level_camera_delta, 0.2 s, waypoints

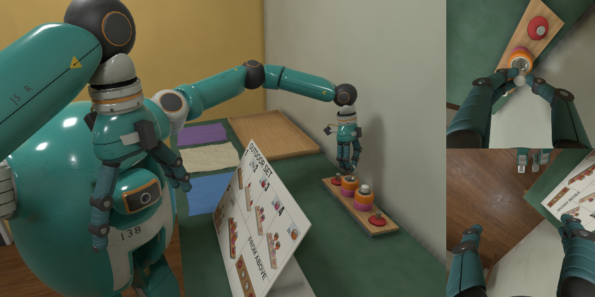R -132 255 362, 1 100 0, 57 -1 82, 126, tips 0 -75 146, 12 74 147, -12 74 147. L 376 536 910, 12 98 -15, 77 0 64, 12, tips 0 16 145, 12 -11 147, -12 -14 146. Base. Camera 667, -4 43 90, 100 9 0

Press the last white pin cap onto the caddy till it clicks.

R500500500499500499500 L499505501500500500489t500491496i500507498m500508497 B500500500
